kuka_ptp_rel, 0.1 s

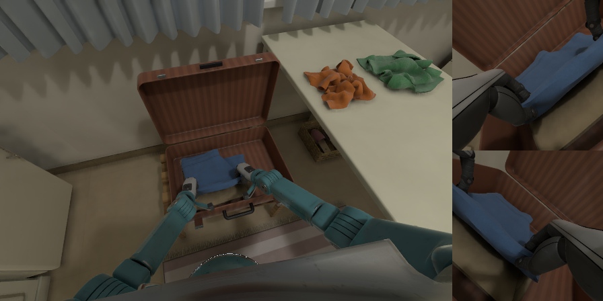R joints 25 12 -38 53 24 -16 9, 495 -128 477, 4 17 -99, 96 27 8, 2, tips 19 35 125, 21 53 126, 9 52 125. L joints 18 -2 -32 56 -36 -29 63, 470 66 477, 8 -10 -99, -100 -3 -8, 3, tips 15 -37 124, 21 -55 125, 6 -56 126. Torso joints 216. Base. Head -10 58. Camera 175 -12 1254, 52 -9 -85, -17 -99 0

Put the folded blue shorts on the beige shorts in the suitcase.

R: PTP_REL {A1 0.06, A2 -0.12, A3 -0.15, A4 -0.51, A5 0.12, A6 0.43, A7 -0.09}
R: GRIP(0.0)
L: PTP_REL {A1 0.19, A2 0.25, A3 -0.93, A4 -0.22, A5 -0.34, A6 -0.20, A7 1.27}
L: GRIP(0.0)
